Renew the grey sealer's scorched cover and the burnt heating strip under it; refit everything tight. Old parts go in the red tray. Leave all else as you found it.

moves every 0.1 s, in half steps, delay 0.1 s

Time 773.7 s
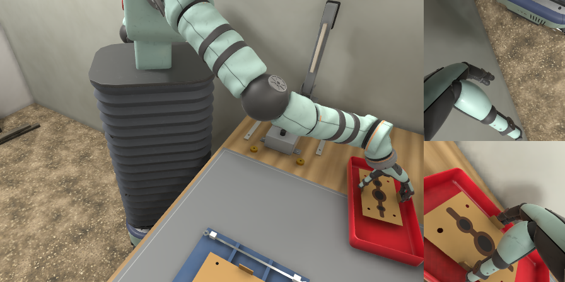C539 R617640373499600502595502469080t513488602i518589604m503588605e527567369 L419715564428567518431429487081t513510603i518411604m503411605e421599540

R499518503
R499508503
hold
hold
hold
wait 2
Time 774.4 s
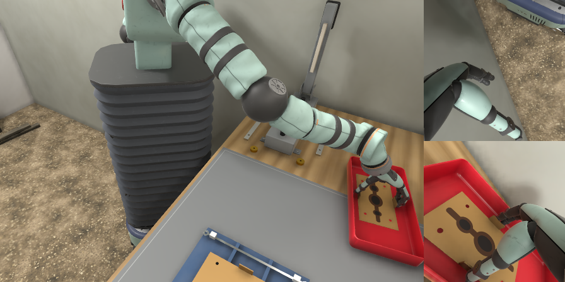C539 R617644373499600502595501468080t513488602i518589604m503588605e528570372 L419715564428567518431429487081t513510603i518411604m503411605e421599540

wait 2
Rt500507502i500495502m500496501
R500496500t499500500i500499500m500500501
Rt500499500i500501499m500501500
Rt500499500i500502499m500502499
Rt500499500i500503499m500503499
Rt500498499i500503498m500503498
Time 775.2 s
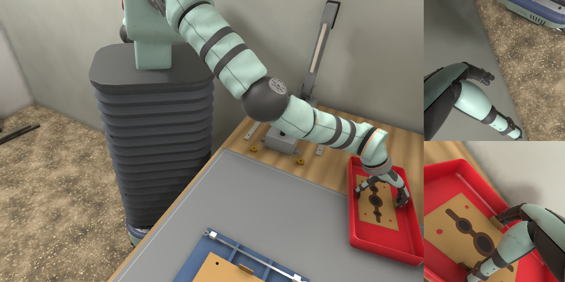C539 R617644373499600502595501468080t513485602i518591603m503590605e528570372 L419715564428567518431429487081t513510603i518411604m503411605e421599540

Rt500495497i500506496m500506497
Rt500497498i500505497m500504497
Rt500500499i500503499
Rt500501500i500499501
Rt500502500
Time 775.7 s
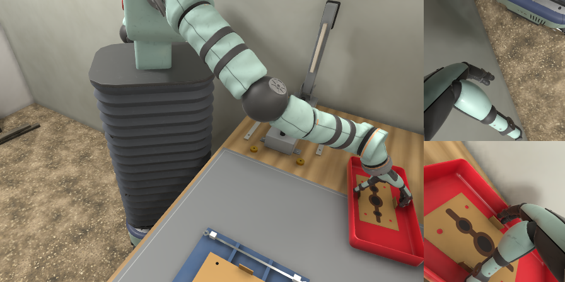C539 R617644373499600502595501468080t513482600i518597600m503595602e528570372 L419715564428567518431429487081t513510603i518411604m503411605e421599540

hold
R499486503
R499472503
R498456501
R498444501
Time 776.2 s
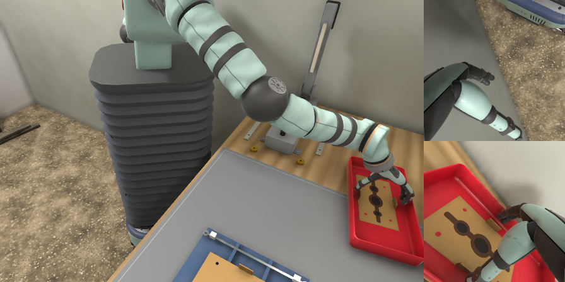C539 R617640373499600502595501468080t513484600i518595601m503595602e528569370 L419715564428567518431429487081t513510603i518411604m503411605e421599540

R500446500
R500458500
R499474503
R499486503
hold
